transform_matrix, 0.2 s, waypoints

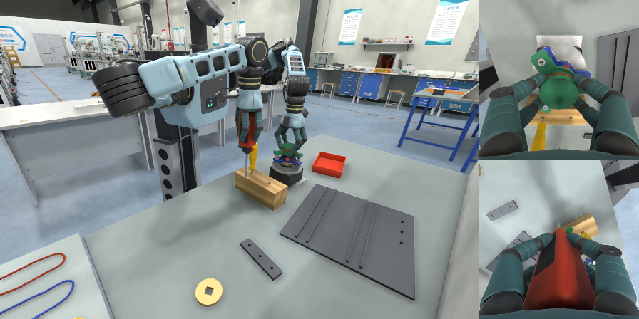R 368 -224 256, 0 1 -100, -65 76 1, 16, tips 19 -15 129, 19 17 130, -19 19 131, -19 -17 130. L 447 -4 155, 0 0 -100, 94 -35 0, 33, tips 19 24 130, 19 -26 130, -19 -27 130, -19 26 131. Base. Camera 612 -778 476, -39 81 -44, 90 44 2
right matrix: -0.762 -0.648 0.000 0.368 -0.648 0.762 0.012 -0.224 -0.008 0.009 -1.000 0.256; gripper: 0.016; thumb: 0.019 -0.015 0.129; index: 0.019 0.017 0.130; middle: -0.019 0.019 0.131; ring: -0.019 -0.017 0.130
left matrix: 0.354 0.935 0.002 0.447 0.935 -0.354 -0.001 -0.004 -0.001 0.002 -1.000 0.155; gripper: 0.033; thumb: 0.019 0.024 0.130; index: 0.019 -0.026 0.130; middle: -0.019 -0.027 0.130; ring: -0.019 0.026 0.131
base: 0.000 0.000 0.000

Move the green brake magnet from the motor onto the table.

right matrix: -0.766 -0.643 -0.005 0.368 -0.643 0.766 0.014 -0.223 -0.005 0.014 -1.000 0.257; gripper: 0.002; thumb: 0.018 0.012 0.114; index: 0.019 -0.024 0.101; middle: -0.018 -0.024 0.101; ring: -0.018 0.024 0.100
left matrix: 0.353 0.935 0.003 0.447 0.935 -0.353 -0.001 -0.004 0.000 0.003 -1.000 0.159; gripper: 0.019; thumb: 0.019 0.001 0.120; index: 0.019 0.010 0.113; middle: -0.019 0.011 0.113; ring: -0.019 -0.011 0.113
base: 0.000 -0.001 0.001
